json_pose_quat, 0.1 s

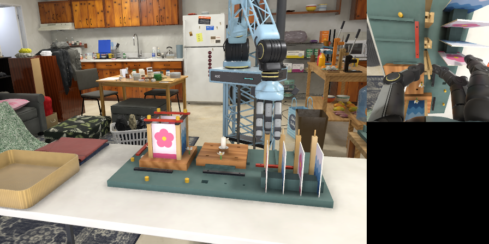R 627 492 200, 5 2 -100, 88 46 5, 11, tips 0 -18 175, 30 95 176, 0 16 177, -30 99 175. Base. Camera 1642 988 542, -71 -64 -27, -66 75 -3
{"arm": {"position": [0.627, 0.492, 0.200], "rotation": [0.014, 0.517, 0.856, 0.023], "gripper": 0.011, "thumb": [0.000, -0.018, 0.175], "index": [0.030, 0.095, 0.176], "middle": [0.000, 0.016, 0.177], "ring": [-0.030, 0.099, 0.175]}, "base": [0.000, 0.000, 0.000]}

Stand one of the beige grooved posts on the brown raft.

{"arm": {"position": [0.624, 0.484, 0.208], "gripper": 0.000, "thumb": [0.000, 0.005, 0.163], "middle": [0.000, -0.020, 0.156], "ring": [-0.030, 0.097, 0.176]}}
